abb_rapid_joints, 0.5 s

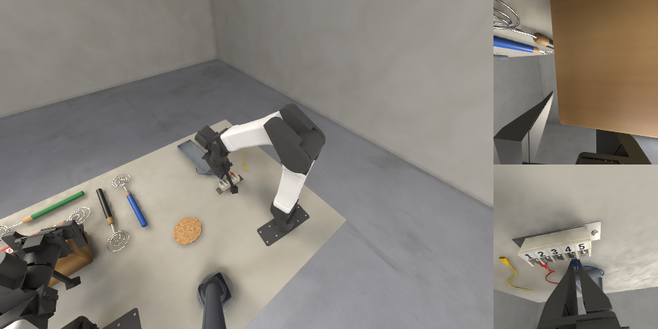R joints 21 0 127 30 96 13, 352 -196 30, 41 4 -91, -11 99 0, 9. L joints -4 -49 169 -18 79 -16, 353 300 118, 97 -12 -20, 16 96 23, 75. Camera -94 -42 642, 55 -35 -76, -53 -84 0
T_ROB_R: MoveAbsJ [21.2,-0.5,127.0,29.6,96.2,13.4], vmax, fine, tool0;
T_ROB_R: g_MoveTo 8.8;
T_ROB_L: MoveAbsJ [-3.9,-49.2,169.0,-18.3,79.3,-15.6], vmax, fine, tool0;
T_ROB_L: g_MoveTo 75.0;

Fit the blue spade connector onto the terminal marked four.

T_ROB_R: MoveAbsJ [21.3,-0.6,127.2,30.5,96.1,13.4], vmax, fine, tool0;
T_ROB_R: g_MoveTo 0.0;
